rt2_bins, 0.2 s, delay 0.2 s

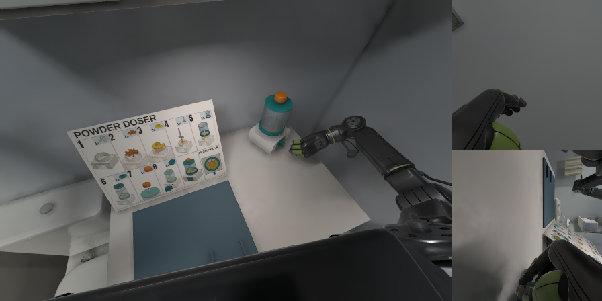R 451 -369 866, 57 40 -72, -57 82 0, 0, tips 15 39 125, 17 52 126, 6 43 74, -10 40 66, -21 39 60. L 327 546 1350, 82 -55 17, -48 -81 -33, 96, tips 15 12 123, 21 -106 124, 4 -106 125, -13 -107 122, -28 -104 102. Base. Head -10 53. Camera 93 -13 1419, 59 -11 -80, -18 -98 0

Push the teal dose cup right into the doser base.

0 131 130 128 128 128 128 255 128 128 128 128 128 128 128 128 127 128 128 127 128 128 127 128 128 128 128 128 128 0 128 128 128 128 128 128 128 128 128 128 128 128 128 128 128 128 128 128 128 128
